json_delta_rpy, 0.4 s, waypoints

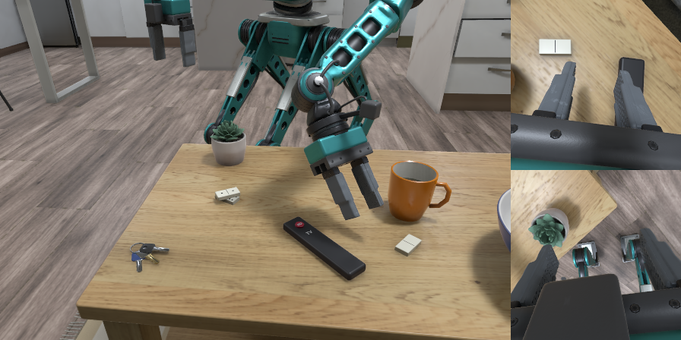R 473 10 242, 0 0 -100, 0 -100 0, 94. L 515 511 76, 19 63 -75, 96 -29 0, 44. Camera 1003 710 428, -66 -57 -49, -65 76 -2

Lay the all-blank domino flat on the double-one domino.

{"right": {"position": {"x": -0.1, "y": 0.2, "z": 0.0}}, "left": {"position": {"x": -1.0, "y": 12.5, "z": -11.7}, "rotation": {"roll": -1.8, "pitch": 0.6, "yaw": -1.1}}}
